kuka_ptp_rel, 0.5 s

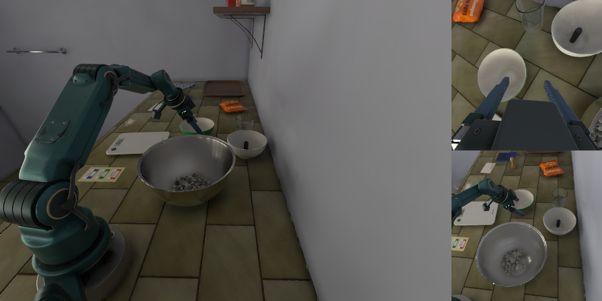R joints -38 49 65 -24 41 74, 445 218 978, 52 7 -85, -29 -92 -26, 76. Camera 62 -336 1306, 58 60 -55, 72 -69 0

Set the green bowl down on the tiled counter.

PTP_REL {A1 -0.94, A2 -8.55, A3 4.85, A4 1.00, A5 3.65, A6 -0.94}
GRIP(80.0)
